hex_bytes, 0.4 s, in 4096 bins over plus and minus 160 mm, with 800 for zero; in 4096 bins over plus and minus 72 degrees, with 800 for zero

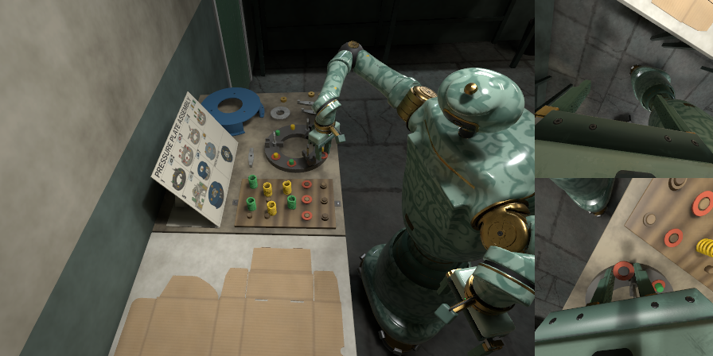R 131 849 843, -1 100 -1, -74 -1 -68, 35. L 323 705 211, 0 100 0, -14 0 99, 110. Base. Camera 925, -6 75 66, 100 8 0

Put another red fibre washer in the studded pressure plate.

4B449083C8007FF862C1E800800800800800800000800800800
